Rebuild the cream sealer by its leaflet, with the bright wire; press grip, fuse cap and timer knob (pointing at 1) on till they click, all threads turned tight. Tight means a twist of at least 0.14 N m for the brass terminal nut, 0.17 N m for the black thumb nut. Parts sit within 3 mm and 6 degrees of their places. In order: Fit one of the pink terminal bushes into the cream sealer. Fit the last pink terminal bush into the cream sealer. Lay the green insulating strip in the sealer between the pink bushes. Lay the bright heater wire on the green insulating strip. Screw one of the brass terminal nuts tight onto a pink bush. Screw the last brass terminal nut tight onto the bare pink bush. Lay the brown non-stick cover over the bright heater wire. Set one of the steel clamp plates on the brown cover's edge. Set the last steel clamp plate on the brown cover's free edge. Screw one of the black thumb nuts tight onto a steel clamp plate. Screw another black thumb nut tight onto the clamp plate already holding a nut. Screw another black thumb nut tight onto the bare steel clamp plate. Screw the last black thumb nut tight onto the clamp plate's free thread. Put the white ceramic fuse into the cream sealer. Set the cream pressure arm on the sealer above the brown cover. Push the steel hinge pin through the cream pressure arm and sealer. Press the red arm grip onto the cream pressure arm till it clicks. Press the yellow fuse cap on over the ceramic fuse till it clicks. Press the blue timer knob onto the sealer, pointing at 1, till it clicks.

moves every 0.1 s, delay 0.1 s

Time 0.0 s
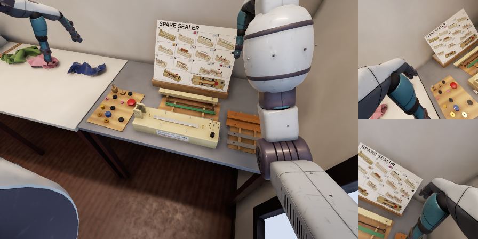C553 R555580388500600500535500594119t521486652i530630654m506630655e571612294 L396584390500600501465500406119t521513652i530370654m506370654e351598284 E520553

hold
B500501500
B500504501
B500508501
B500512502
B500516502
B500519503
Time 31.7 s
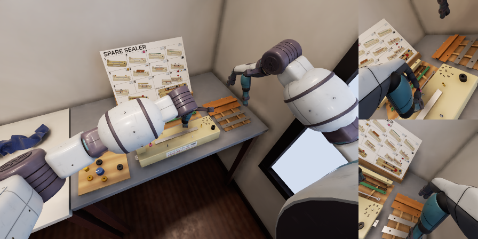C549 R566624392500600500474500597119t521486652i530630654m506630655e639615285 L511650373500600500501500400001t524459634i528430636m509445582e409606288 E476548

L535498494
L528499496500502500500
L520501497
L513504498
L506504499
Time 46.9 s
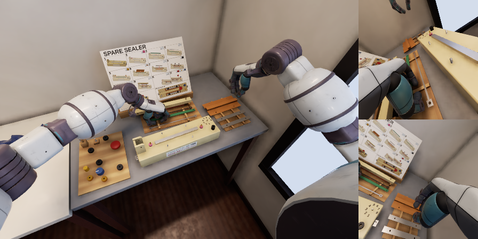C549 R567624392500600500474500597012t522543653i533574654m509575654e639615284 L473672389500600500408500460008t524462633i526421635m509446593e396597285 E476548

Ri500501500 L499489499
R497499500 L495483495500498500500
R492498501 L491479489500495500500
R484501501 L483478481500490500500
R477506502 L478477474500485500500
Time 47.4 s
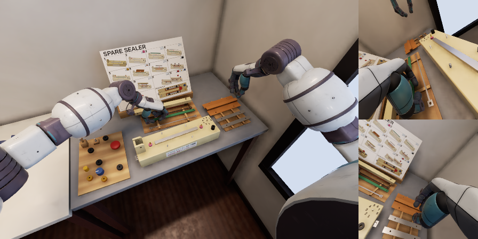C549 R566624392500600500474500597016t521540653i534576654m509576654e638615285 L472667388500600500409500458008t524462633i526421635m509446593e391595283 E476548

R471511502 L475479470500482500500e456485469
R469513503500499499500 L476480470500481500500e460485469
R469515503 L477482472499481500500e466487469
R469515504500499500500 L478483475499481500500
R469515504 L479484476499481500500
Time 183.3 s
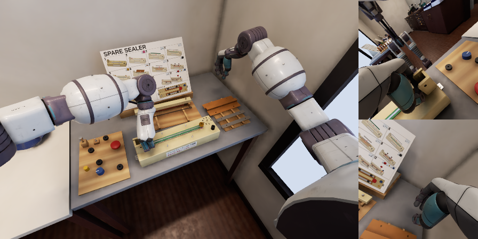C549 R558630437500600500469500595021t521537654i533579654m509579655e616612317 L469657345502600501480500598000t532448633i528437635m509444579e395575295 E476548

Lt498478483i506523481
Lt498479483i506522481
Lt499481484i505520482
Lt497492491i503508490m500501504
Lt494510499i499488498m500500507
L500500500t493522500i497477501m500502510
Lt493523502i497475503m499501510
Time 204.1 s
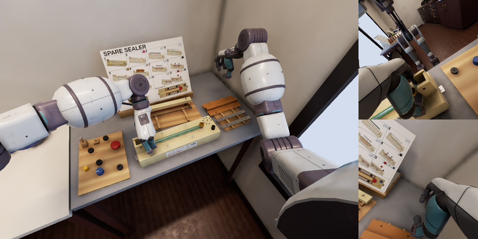C549 R558630437500600501470499595023t524528634i525589636m509554593e587630316 L468656345502600500461501592018t524469633i526415636m509446593e390579290 E476548

Ri501495500
Rt501500500i500496500 Lt500499500i500501499
Ri500497500
Rt500501500 Li500501500
Rt499500500i500498500m500500499
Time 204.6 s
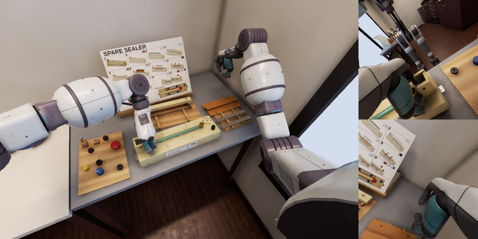C549 R558630437500600501470499595014t525533633i526581635m509554593e587630316 L468656345502600500461501592016t524467633i526416635m509446593e391579290 E476548

Rt500502499i501496499m500500497 L501500500
Rt500502500i500501500m500501500 L505500501500500501500
Ri500501500m500500501 L511499503
L510499503
L505499501
hold
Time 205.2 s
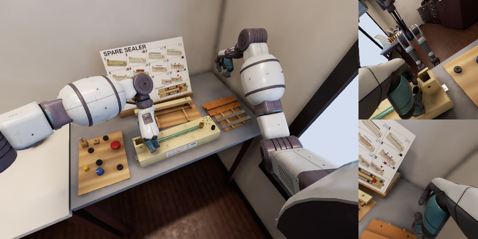C549 R558630437500600501470499595012t524535633i526581635m509554593e587630316 L471656346502600500462500592016t524467633i526416635m509446593e393579292 E476548

hold
hold
L500499500
L500494501
L500486501
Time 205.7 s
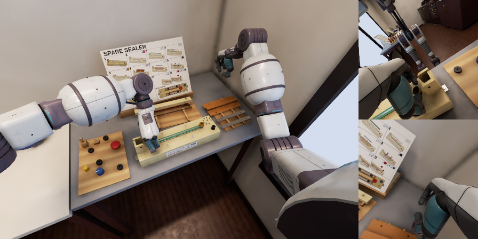C549 R558630437500600501470499595012t524535633i526581635m509554593e587630316 L471655346502600500461500592016t524467633i526416635m509446593e393579292 E476548

L500477500
L499471499e495483502
L496468498500496500500
L491469496499491500500
L487479493499486500500
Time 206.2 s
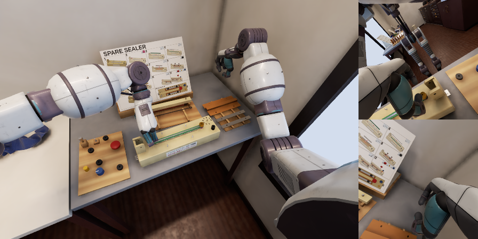C549 R558630437499600501470499595012t524535633i526581635m509554593e587630316 L470643345501600501458500591016t524467633i526416635m509446593e390573292 E476548

L484487492499482500500
L484493491500480500500e472498478
L484498491500480500500e473499477
L485500492500481500500e475500476
L486502492499481500500e476502475
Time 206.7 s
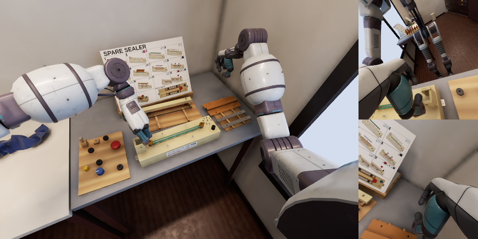C549 R558630437500600501470499595012t524535633i526581635m509554593e588630316 L462638341500600501432500573016t524467633i526416635m509446593e377571282 E476548

L487502493499480500500e477502475
L487502493500480499500e477503474
L486502494500480499500e478502473
L486502493500480500500
L487502493500481500500
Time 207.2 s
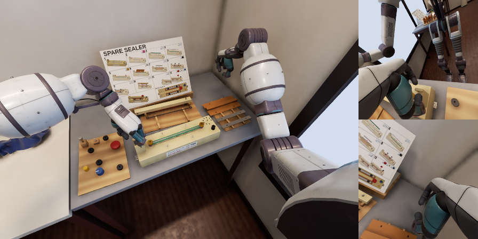C549 R558630437499600501470499595012t524535633i526581635m509554593e587630316 L456638338500600500413500549016t524467633i526416635m509446593e366572270 E476548

L488502493500481500500
L488502493500480500500
L487502493500480500500e482497472
R500501497 L487502493500480500500e483496473
R501504494 L487503493500481500500e484496473
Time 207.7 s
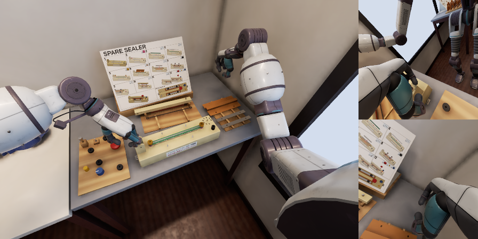C549 R558630437499600501470499595012t524535633i526581635m509554593e587630316 L449640335500600500401500513016t524467633i526416635m509446593e356572257 E476548

R504512489 L487504493500481500500e485497472
R507519486500499500500 L487504493500480499500e485497472
R508525484501499501500 L487506493500480500500
R508528483501499501500 L487509492500481500500
R508527483502499501500 L488509494501481500500
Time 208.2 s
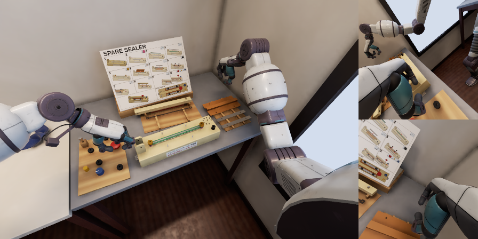C549 R561638431499600501469498595012t524535633i526581635m509554593e590634309 L443642331500600499402500479016t524467633i526416635m509446593e349570243 E476548

R509528483 L489513494501480500500
R509530483501499500500 L491520495500481500500
R507528485501499500500 L493523496500484500500
R506528488 L496527498500490500500e500506493
R504526491 L499528499
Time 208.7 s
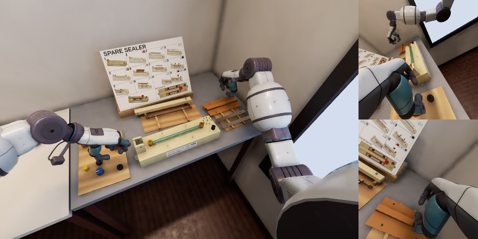C549 R565652423498600504467496594012t524535633i526581635m509554593e594642296 L438650329500600499414500450016t524467633i526416635m509446593e345571233 E476548

R502521495500499500500 L500524500
R501518497 L500520500
R500509500 L500510500
L500503500
hold
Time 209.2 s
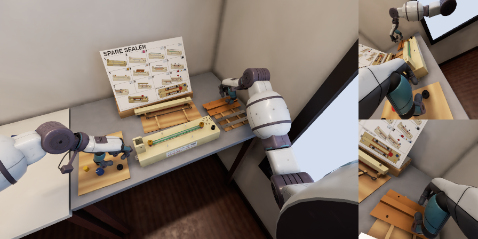C549 R566660421498600504466496594012t524535633i526581635m509554593e594645291 L438660329500600500414500448016t524467633i526416635m509446593e346576233 E476548

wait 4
R501500500
hold
R501500500
hold
hold
R496504498501501500500
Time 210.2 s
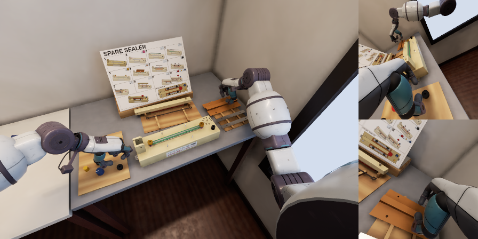C549 R566660421498600504466496594012t524535633i526581635m509554593e594645291 L438660329500600500414500449016t524467633i526416635m509446593e346576233 E476548

R492509497
R492515497
R495517498
R498518499e494506493
R499515500
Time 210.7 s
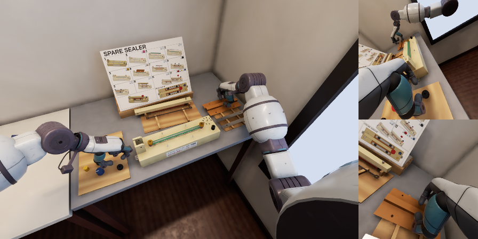C549 R563666420498600505467495594012t524535633i526581635m509554593e593647288 L438660329500600500414500449016t524467633i526416635m509446593e346576233 E476548

R500511500
R500507500
R500505500
hold
hold
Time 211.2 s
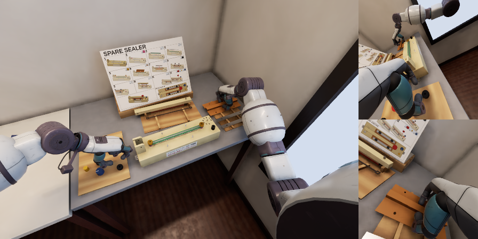C549 R563670420498600505467495594012t524535633i526581635m509554593e591648287 L438660329500600500414500449016t524467633i526416635m509446593e346576233 E476548

hold
Rt500503500i500497500
Rt500504500i501495500
hold
Rt500503500i501495500
Rt500498500i500499500
Rt500501499i500498499m500500498
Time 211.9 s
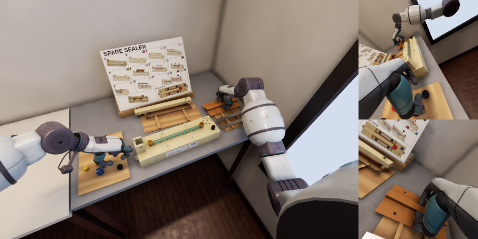C549 R563670420498600505467495594007t524539633i527577635m509554593e591648287 L438660328500600500414500449016t524467633i526416635m509446593e346576233 E476548

Rt500504497i500496497m500499496
Rt501506497i501495497
R500497500t501507498i501494498m500500496
R500492500m500500496
R498485499i501494498m500500496
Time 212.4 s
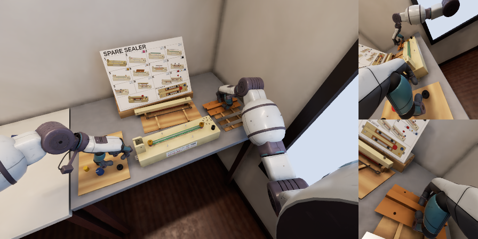C549 R563670420498600505467495594005t525540632i527575635m509554588e591648287 L438660328500600500414500449016t524467633i526416635m509446593e346576233 E476548

R495481497i501493498m500500496
R487479493m500500496
R478479489
R469482484m500500496
R462485480
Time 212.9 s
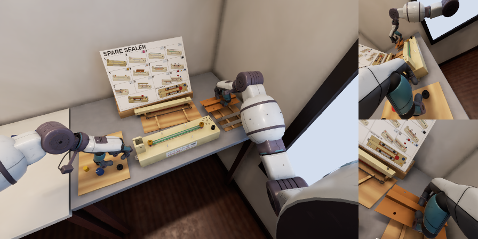C549 R557660417498600505467495594004t525539633i527575635m509554582e590648288 L438660328500600500414500449016t524467633i526416635m509446593e346576233 E476548

R455489476e479511491
R452490474i501494497m500502499
R451491472
R453492470
R455492467
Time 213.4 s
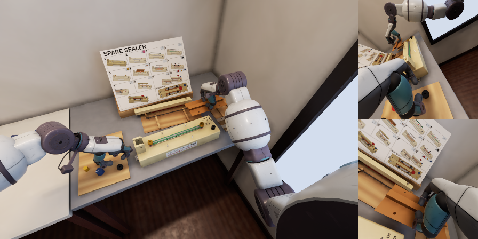C549 R534655404498600505467494594005t525539633i527575635m509556579e581653284 L438660328500600500414500449016t524467633i526416635m509446593e346576233 E476548

R458492463
R461491460
R463492457e481511480
R466491456e482510479
R468493455e484509478
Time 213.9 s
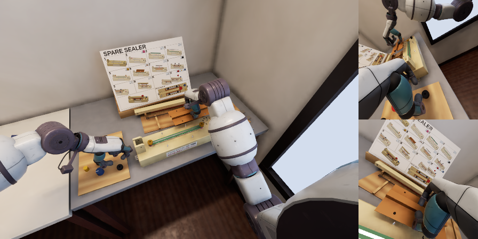C549 R514650385498600505467494594005t525539633i527575635m509556579e572658276 L438660328500600500414500449016t524467633i526416635m509446593e346575233 E476548

R471493458e496505484
R474495461e509501491
R479498466e509501493
R482501472499499500500
R487506480
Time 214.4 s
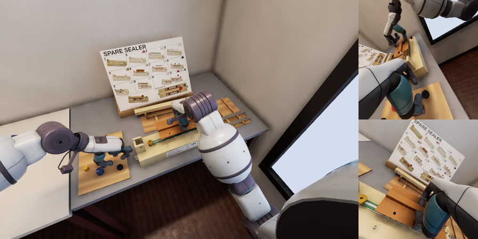C549 R501647365498600505467494594005t525539633i527575635m509556579e571660268 L438660328500600500414500449016t524467633i526416635m509446593e346575233 E476548

R492509489
R497510495
R499506499
hold
hold
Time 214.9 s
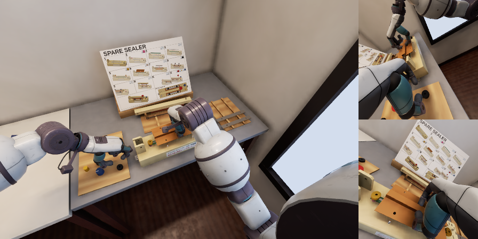C549 R498651361498600505467495594005t525539633i527575635m509556579e570662263 L438660328500600500414500449016t524467633i526416635m509446593e346575233 E476548

hold
R500500499
R501501498501500501500
R502503496502500501500
R503504495502500501500 L500500500
R503504495
